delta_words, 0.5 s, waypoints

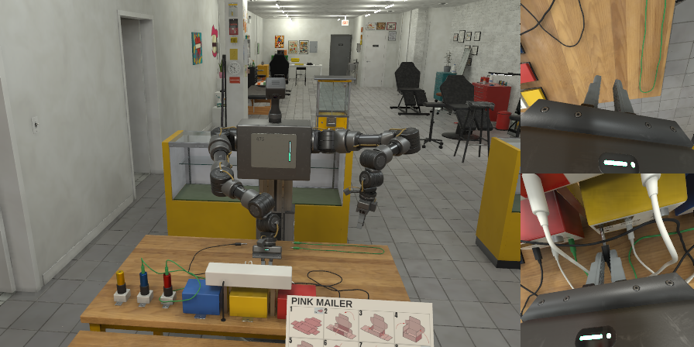R 25 871 1463, -4 91 -42, -100 0 10, 12. L 423 740 1670, -13 99 6, 43 0 90, 23. Base. Camera 943, 0 30 96, 100 0 0

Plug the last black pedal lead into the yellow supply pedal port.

R left 5 down 25 close 12 L right 0
